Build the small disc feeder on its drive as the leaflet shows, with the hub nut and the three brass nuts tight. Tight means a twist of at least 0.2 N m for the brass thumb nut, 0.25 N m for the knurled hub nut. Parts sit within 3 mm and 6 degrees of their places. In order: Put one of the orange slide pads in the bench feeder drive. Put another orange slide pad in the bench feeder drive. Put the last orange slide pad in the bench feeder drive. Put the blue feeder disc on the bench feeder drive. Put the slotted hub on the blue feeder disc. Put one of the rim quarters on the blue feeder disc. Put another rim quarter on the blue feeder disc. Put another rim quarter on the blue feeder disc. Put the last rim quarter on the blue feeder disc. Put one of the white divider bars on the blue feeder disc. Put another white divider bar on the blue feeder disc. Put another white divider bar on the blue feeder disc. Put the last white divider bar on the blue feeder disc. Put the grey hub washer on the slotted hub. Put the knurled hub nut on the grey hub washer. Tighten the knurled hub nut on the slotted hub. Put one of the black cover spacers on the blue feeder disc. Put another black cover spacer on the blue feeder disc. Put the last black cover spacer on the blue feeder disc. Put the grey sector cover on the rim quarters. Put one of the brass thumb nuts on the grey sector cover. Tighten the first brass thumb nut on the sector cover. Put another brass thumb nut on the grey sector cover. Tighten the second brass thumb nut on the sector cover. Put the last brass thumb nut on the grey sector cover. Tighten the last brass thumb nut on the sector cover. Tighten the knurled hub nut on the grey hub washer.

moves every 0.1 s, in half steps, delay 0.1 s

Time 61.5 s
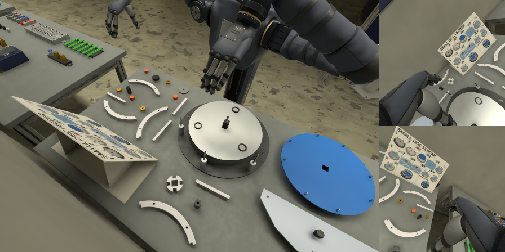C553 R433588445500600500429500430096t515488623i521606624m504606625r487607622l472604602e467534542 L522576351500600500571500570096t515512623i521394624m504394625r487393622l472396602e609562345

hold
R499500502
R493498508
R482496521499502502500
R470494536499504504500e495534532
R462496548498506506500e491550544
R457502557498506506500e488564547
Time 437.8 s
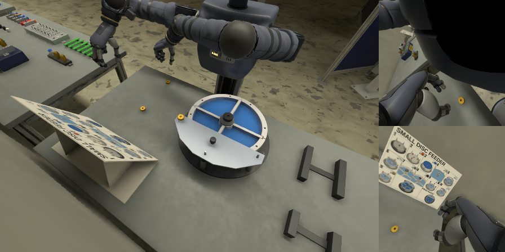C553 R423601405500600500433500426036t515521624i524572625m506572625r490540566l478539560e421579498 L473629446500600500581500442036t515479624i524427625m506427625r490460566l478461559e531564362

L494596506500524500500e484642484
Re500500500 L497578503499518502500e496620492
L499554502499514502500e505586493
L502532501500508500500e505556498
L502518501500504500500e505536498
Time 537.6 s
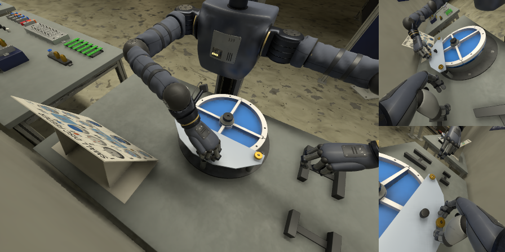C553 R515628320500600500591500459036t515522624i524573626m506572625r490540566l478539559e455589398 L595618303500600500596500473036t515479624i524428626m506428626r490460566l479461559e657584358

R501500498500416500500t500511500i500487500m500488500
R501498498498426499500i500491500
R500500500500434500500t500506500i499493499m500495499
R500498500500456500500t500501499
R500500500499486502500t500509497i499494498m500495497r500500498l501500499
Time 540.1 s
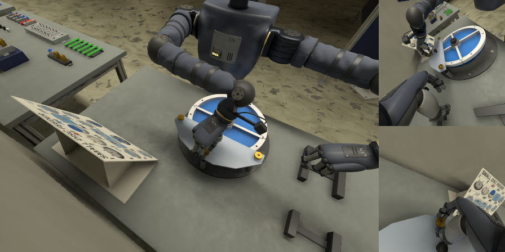C553 R516628320500600500416500446024t514528624i524566626m506568625r490542556l478540551e478579389 L595618303500600500596500473036t515479624i524428626m506428626r490460566l479461559e657584358

Ri499509499m500506500r500497503l501499505
Rt501496500i499506499m501503500r500499506
R500498500500492500500t501498501i500501500r500499504
R500498500500458500500i500498500l500500502e459490513
R497500501498420499500r500500502
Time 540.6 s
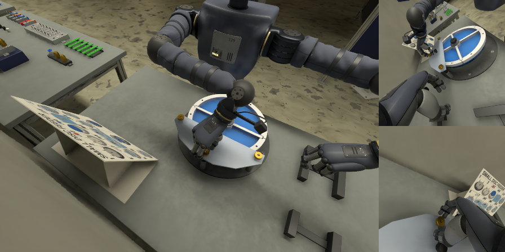C553 R516628320500600501429500429036t515521624i524573625m507572625r490540562l479539556e474578390 L595618303500600500596500473036t515479624i524428626m506428626r490460566l479461559e657584358

R497500503500400500500r500500502l500500502
R497500503501396498500r500500502e415506538
R497500501501394498500r500500502l500500502
R500498500499396497500
R500498500499404497500r500500501e457516525
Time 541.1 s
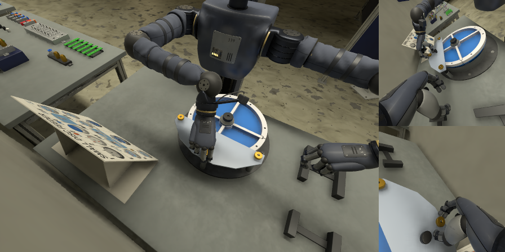C553 R516628320500600501517501401036t515521625i524572625m507572625r490540565l478539559e454581399 L595618303500600500596500473036t515479624i524428626m506428626r490460566l479461559e657584358

R496500499499412497500
R498498499499416497500
R498500499501416498500e504528495
R499498497500416500500
R501498498498412499500
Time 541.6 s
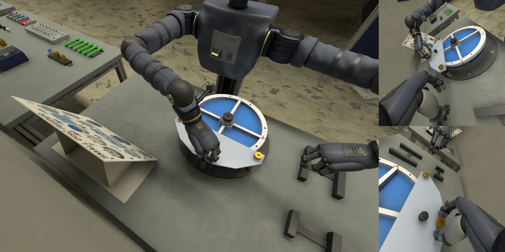C553 R515628320499600501577501436036t515521625i524572625m507572625r490540566l478539559e453587399 L595618303500600500596500473036t515479624i524428626m506428626r490460566l479461559e657584358

R500500500498408499500t500503500i500499500m500498500
R501500498500414500500t500511500i500490500m500489500e574500462
R501500498500426500500t500511500i500489500m500489500
R499498497500432500500t500505500i500493500m500495500
R500500500500454500500
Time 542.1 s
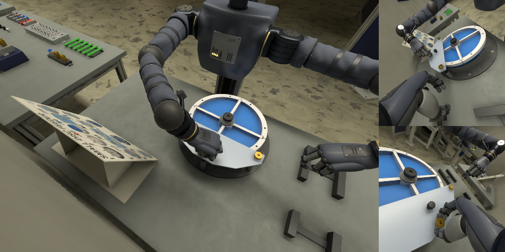C553 R515628319500600500600500506020t515528625i524564626m507564626r490540566l478539559e473588390 L595618303500600500596500473036t515479624i524428626m506428626r490460566l479461559e657585358

Rt500510497i499497499m499495498r500501499l501500499
R497500501499518502500t501519494i499494498m499492497r500500497l501500497e464500511
R498500499499550502500t501523492i499492497m500491496
R497500501499566502500i499492497m500491496r500500497l501500497
R499500502500578500500t501522493i498490497m500489496r500500497
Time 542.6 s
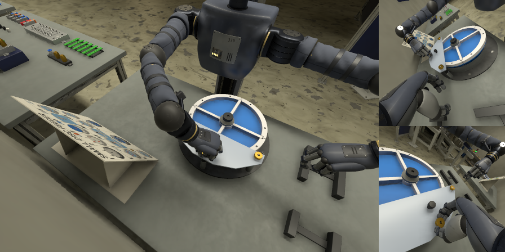C553 R515628320499600500599501484017t515530624i524562625m506563625r491540562l479539556e464588393 L595618303500600500596500473036t515479624i524428626m506428626r490460566l479461559e657585358

R499500502498588499500t502521493l500500498e420482540
R499500502498590499500r500500497l500500498
R499500502500586500500
R499500502500582500500t503520493i499491497r499501497l500501498
R501500503500580500500e495462507
